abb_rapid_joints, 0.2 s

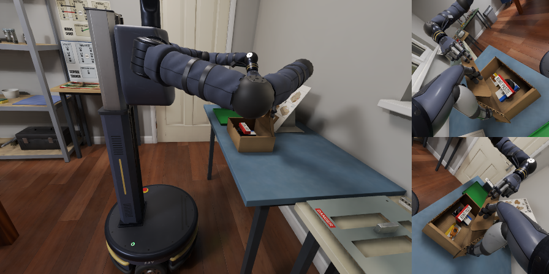R joints 77 45 -72 92 117 -68 -61, 525 -109 948, 7 18 -98, -16 97 17, 77, tips 17 1 124, 24 93 125, 6 94 125, -10 41 66, -21 39 60. L joints 80 45 -78 90 121 -67 -64, 527 109 948, 6 -18 -98, 19 97 -17, 72, tips 13 -1 124, 24 -90 126, 7 -86 125, -10 -41 60, -21 -40 54. Torso joints 633. Base. Camera 148 -846 1182, 14 89 -44, 99 -13 6
T_ROB_R: MoveAbsJ [76.6,45.2,-72.3,91.9,117.3,-67.7,-60.8], vmax, fine, tool0;
T_ROB_R: g_MoveTo 77.4;
T_ROB_R: Set_thumb [16.6,0.8,124.5];
T_ROB_R: Set_index [23.6,92.7,125.2];
T_ROB_R: Set_middle [5.7,93.8,125.3];
T_ROB_R: Set_ring [-9.6,40.6,65.8];
T_ROB_R: Set_little [-21.3,39.3,59.8];
T_ROB_L: MoveAbsJ [80.5,44.8,-77.7,90.0,121.3,-67.0,-64.3], vmax, fine, tool0;
T_ROB_L: g_MoveTo 72.2;
T_ROB_L: Set_thumb [13.3,-0.6,124.2];
T_ROB_L: Set_index [23.7,-89.6,125.8];
T_ROB_L: Set_middle [7.2,-85.9,125.0];
T_ROB_L: Set_ring [-9.8,-40.7,59.7];
T_ROB_L: Set_little [-21.3,-40.1,53.9];
Set_torso [632.6];
Set_base [0.0,0.0,0.0];

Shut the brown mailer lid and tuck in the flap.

T_ROB_R: MoveAbsJ [76.6,45.1,-72.4,92.1,117.2,-67.4,-60.5], vmax, fine, tool0;
T_ROB_R: g_MoveTo 62.0;
T_ROB_R: Set_thumb [17.5,7.5,125.4];
T_ROB_R: Set_index [23.6,92.8,125.2];
T_ROB_R: Set_middle [4.9,94.7,125.5];
T_ROB_R: Set_little [-21.2,39.3,59.9];
T_ROB_L: MoveAbsJ [80.4,44.9,-77.8,90.3,121.1,-66.5,-63.9], vmax, fine, tool0;
T_ROB_L: g_MoveTo 70.7;
T_ROB_L: Set_thumb [15.3,-2.6,124.2];
T_ROB_L: Set_index [23.7,-91.2,125.8];
T_ROB_L: Set_middle [6.2,-86.9,125.0];
T_ROB_L: Set_ring [-9.8,-40.7,61.7];
T_ROB_L: Set_little [-21.3,-40.1,55.9];
